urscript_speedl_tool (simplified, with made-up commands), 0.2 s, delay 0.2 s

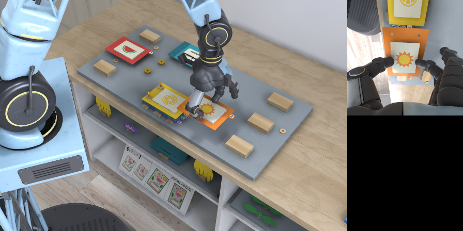R 95 867 860, 1 100 1, 64 -1 77, 52, tips 0 -39 164, 30 95 176, 0 36 166, -30 95 176. Camera 973, 0 72 69, 100 0 0

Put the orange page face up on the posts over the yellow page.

speedl(in_tool([0.183, 0.000, 0.008, 0.04, -0.02, 0.00]), a=5)
rq_move(194)
set_thumb([0.000, 0.000, 0.000])
set_index([0.000, 0.000, 0.000])
set_middle([0.000, 0.000, 0.000])
set_ring([0.000, 0.000, 0.000])
